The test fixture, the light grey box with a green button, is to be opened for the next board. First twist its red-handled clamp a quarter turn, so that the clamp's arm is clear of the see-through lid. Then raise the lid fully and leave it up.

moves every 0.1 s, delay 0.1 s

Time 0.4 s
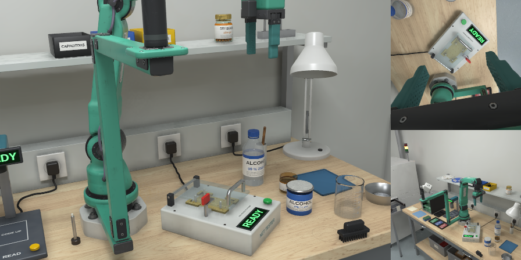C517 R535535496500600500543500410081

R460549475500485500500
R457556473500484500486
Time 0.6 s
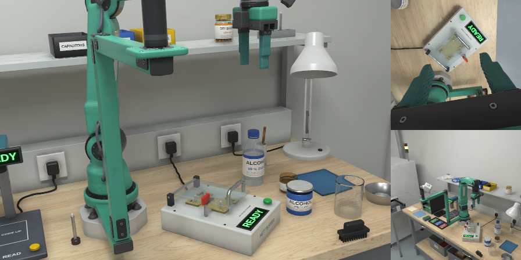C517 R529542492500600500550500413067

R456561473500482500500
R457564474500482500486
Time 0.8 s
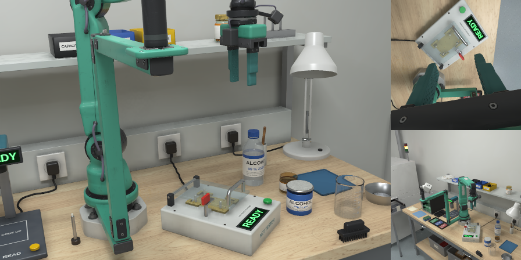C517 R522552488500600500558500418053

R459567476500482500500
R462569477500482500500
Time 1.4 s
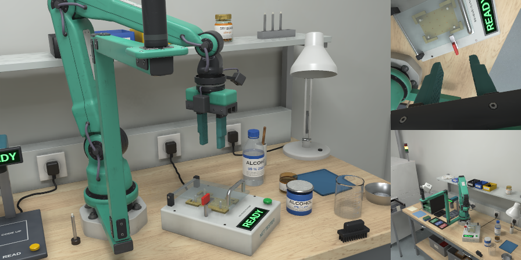C517 R505586478500600500580500440039

R489554494500490500500
R494541497
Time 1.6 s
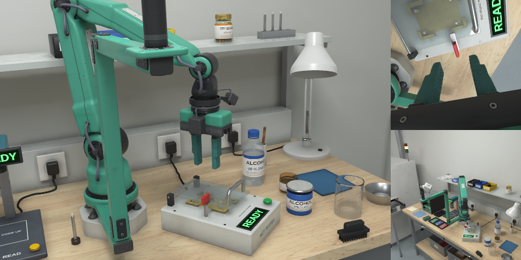C517 R503596477500600500584500445039

R497526499
hold
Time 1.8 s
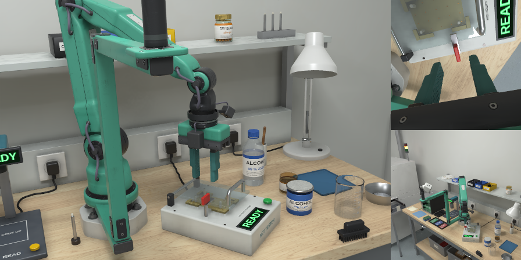C517 R502602477500600500585500447039

R500505500
hold
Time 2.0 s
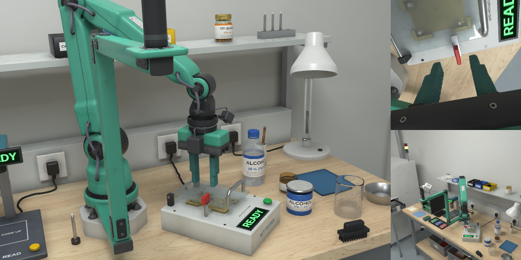C517 R502603477500600500585500447039

hold
hold
R500510498
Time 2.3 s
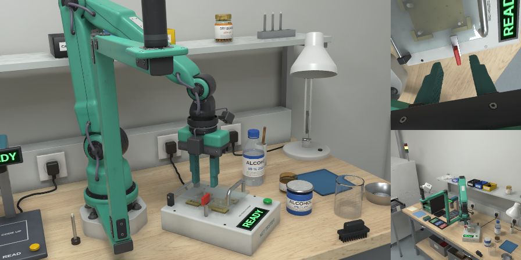C517 R502603477500600500585500447039

R500520496
R500527496
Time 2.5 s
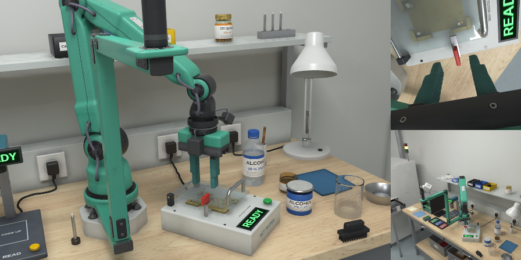C517 R502606476500600500585500447039

R500526498
R500521500
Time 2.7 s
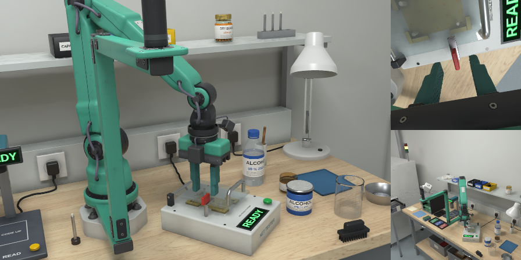C517 R502610476500600500585500447039

R500515500
hold
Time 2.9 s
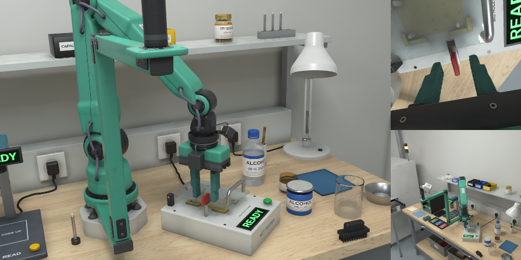C517 R502613476500600500585500447039

hold
hold
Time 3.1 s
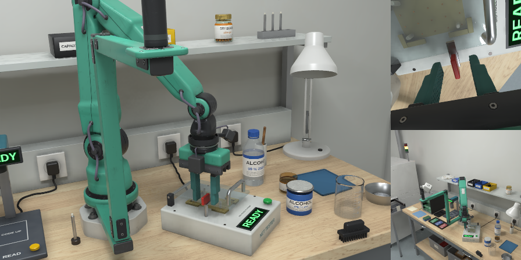C517 R502614476500600500585500447039

R500500500500500500462
hold
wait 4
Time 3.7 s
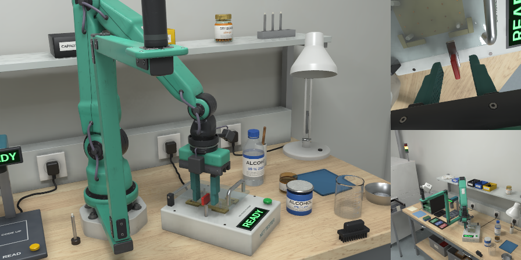C517 R502614476500600500585500447039

hold
hold
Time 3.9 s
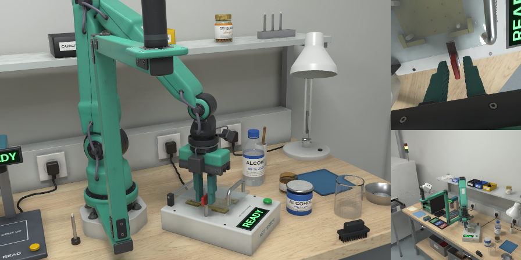C517 R502614476500600500585500447007

hold
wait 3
R500500500500510500500
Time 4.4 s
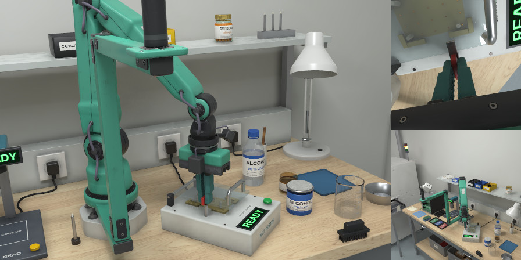C517 R502614476500600500585500447007

R500500500500521500500
R500500500500535500500
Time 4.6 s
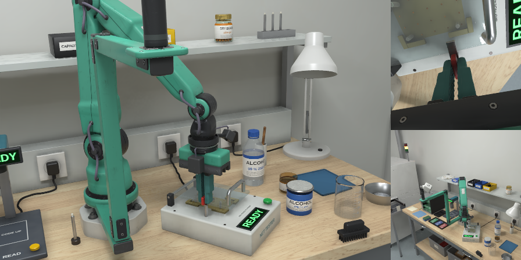C517 R502614476500600500580500440007

R500500500500545500500
R500500500500553500500
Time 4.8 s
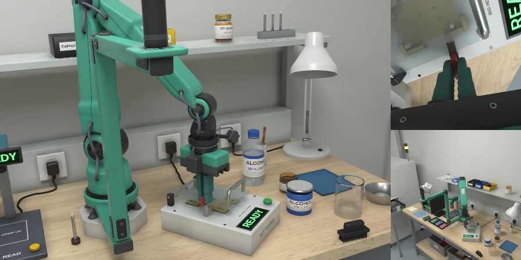C517 R502614476500600500564500423007

R500500500500558500500
R500500500500560500500
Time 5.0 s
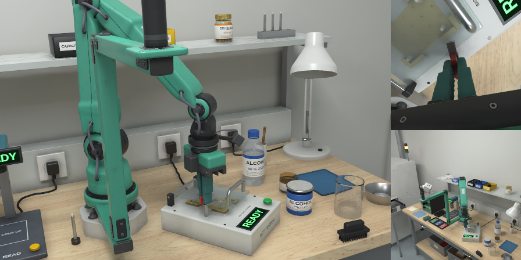C517 R502614476500600500537500407007

R500500500500561500500
R500500500500558500500
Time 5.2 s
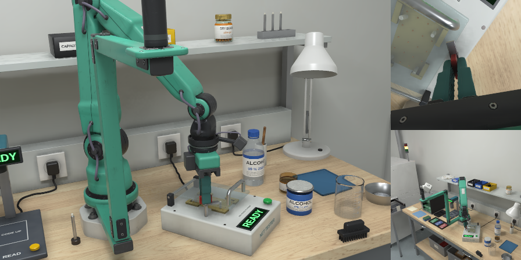C517 R502614476500600500504500400007

R500500499500553500500
R500500499500542500500
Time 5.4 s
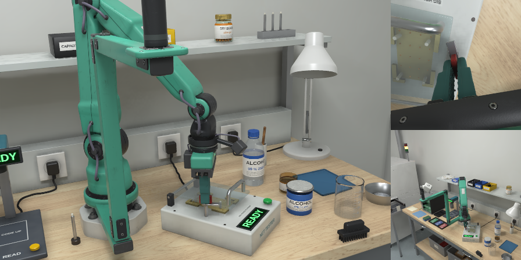C517 R502614476500600500473500404007

R500500499500531500500
R500500499500519500500
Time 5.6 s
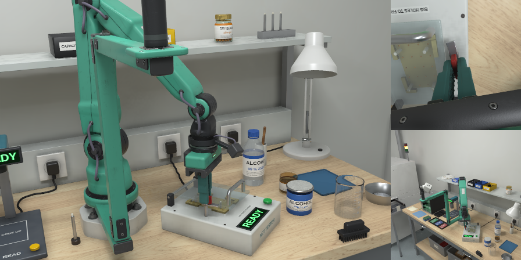C517 R502614476500600500454500411007

hold
hold
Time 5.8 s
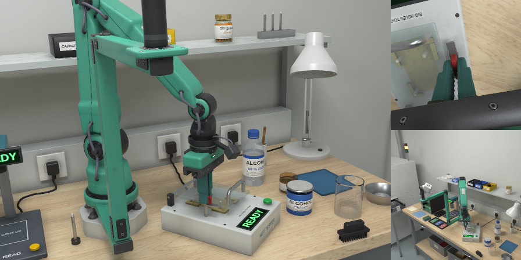C517 R502614476500600500447500415007

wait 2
R500500499500500500531
hold
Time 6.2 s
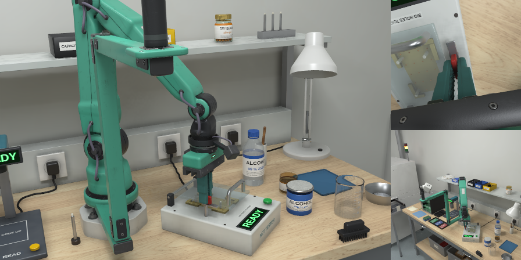C517 R502614476500600500447500415007

hold
hold
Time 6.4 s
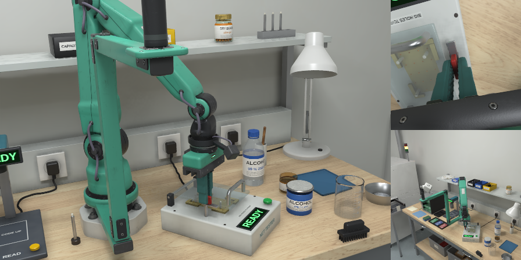C517 R502614476500600500447500416030

hold
hold
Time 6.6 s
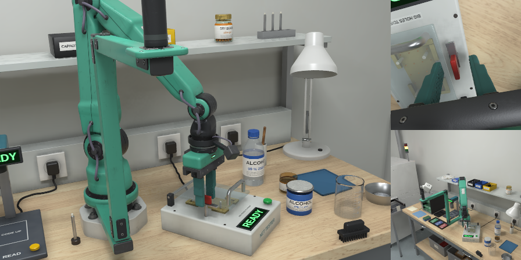C517 R502614476500600500447500415038

R500499500
R500494500500497500500
R501487500500492500500
R502479502500483500500
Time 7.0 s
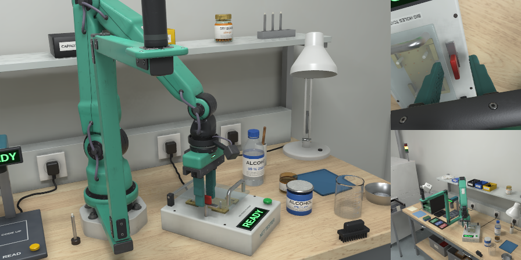C517 R502613476500600500448500415038

R505475504500474500500
R513474508500463500500
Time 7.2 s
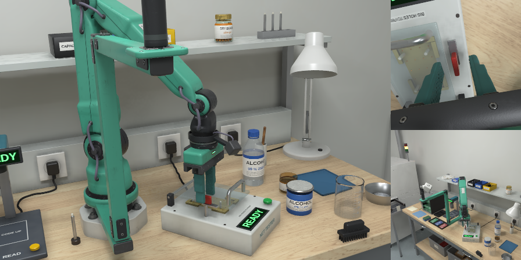C517 R502610476500600500456500410038

R521477512500453500500
R529484517500446500500
